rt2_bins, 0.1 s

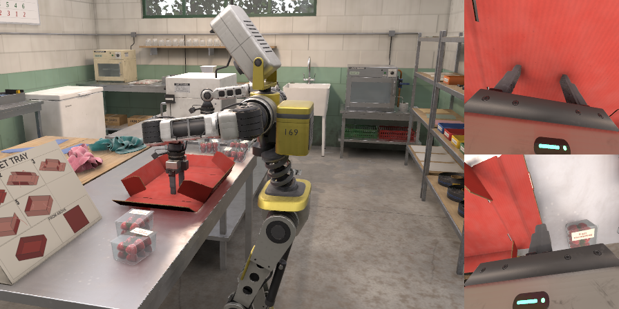R 395 -424 126, 0 6 -100, 0 -100 -6, 0. L 393 -40 15, 0 0 -100, 2 -100 0, 79. Base. Camera -241 1460 586, 25 -93 -26, -96 -26 0

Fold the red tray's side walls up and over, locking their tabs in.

0 128 122 128 128 128 128 255 128 125 128 128 128 128 72 128 128 128
